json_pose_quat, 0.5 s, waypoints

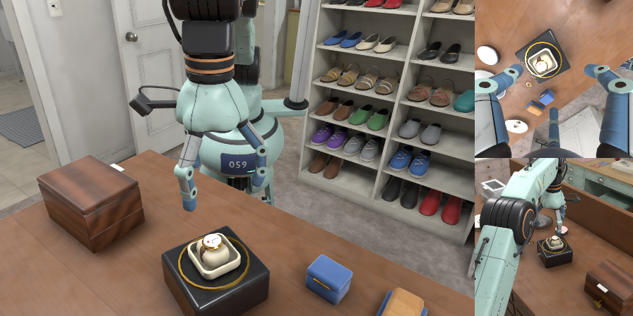R 606 -119 1123, 1 0 -100, -83 56 -1, 106, tips 0 -61 147, 53 31 146, -53 30 147. Camera 1023 -135 1401, -86 10 -51, 12 99 0
{"arm": {"position": [0.606, -0.119, 1.123], "rotation": [0.004, -0.468, 0.884, -0.002], "gripper": 0.106, "thumb": [0.000, -0.061, 0.147], "index": [0.053, 0.031, 0.146], "middle": [-0.053, 0.030, 0.147]}}

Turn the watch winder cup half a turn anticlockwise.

{"arm": {"position": [0.602, -0.118, 1.126], "rotation": [0.002, -0.468, 0.884, -0.001], "gripper": 0.107, "thumb": [0.000, -0.062, 0.147], "index": [0.054, 0.031, 0.146], "middle": [-0.053, 0.031, 0.147]}}
